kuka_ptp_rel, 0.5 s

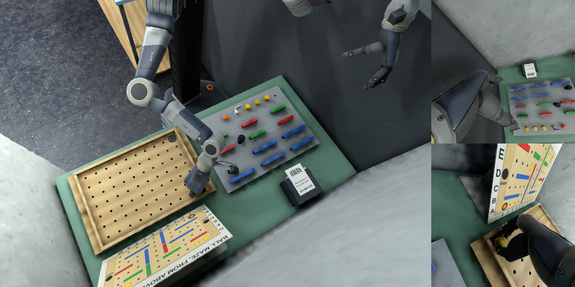R joints 48 61 -85 61 25 -78 91, 582 -428 40, 0 1 -100, 36 -93 -1, 17, tips 14 30 124, 24 61 125, 6 63 126, -10 43 56, -22 42 51. L joints -16 107 45 26 -44 -105 13, 648 96 464, -30 -29 -91, -93 -13 34, 96, tips 15 12 123, 21 -106 124, 4 -106 125, -13 -107 122, -28 -104 102. Torso joints 621. Base. Camera 736 -574 1035, -25 29 -92, 62 78 8

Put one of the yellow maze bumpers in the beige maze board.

R: PTP_REL {A1 0.57, A2 2.58, A3 -0.04, A4 3.12, A5 2.22, A6 -2.86, A7 -0.46}
R: GRIP(37.0)
R: SET_thumb({thumb_x 1.1, thumb_y -9.6, thumb_z 0.5})
R: SET_index({index_x 0.1, index_y 9.6, index_z -0.2})
R: SET_middle({middle_x 0.0, middle_y 7.5, middle_z -0.4})
R: SET_ring({ring_x 0.1, ring_y -2.0, ring_z 4.9})
R: SET_little({little_x 0.2, little_y -2.2, little_z 3.7})
L: PTP_REL {A1 -0.01, A2 0.01, A3 -0.01, A4 0.08, A5 0.00, A6 -0.06, A7 -0.05}
